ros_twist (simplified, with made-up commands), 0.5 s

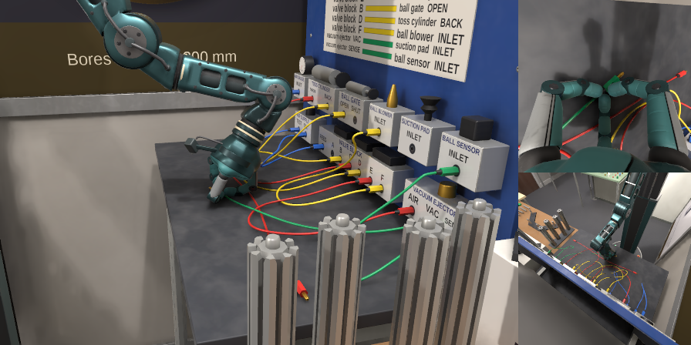R 399 0 4, -20 48 -85, 63 73 27, 9, tips 0 -13 136, 13 7 136, -9 5 136. Base. Camera 239 -895 375, 25 91 -34, 97 -26 1

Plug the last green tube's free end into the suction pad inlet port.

twist: {linear: {x: -0.001, y: 0.002, z: 0.043}, angular: {x: 0.13, y: 0.05, z: 0.00}}
gripper: {position: 0.000}
thumb: {thumb_x: 0.000, thumb_y: 0.007, thumb_z: -0.005}
index: {index_x: -0.010, index_y: -0.006, index_z: -0.009}
middle: {middle_x: 0.007, middle_y: -0.004, middle_z: -0.008}
cmd_vel: {linear: {x: 0.000, y: 0.000}, angular: {z: 0.000}}
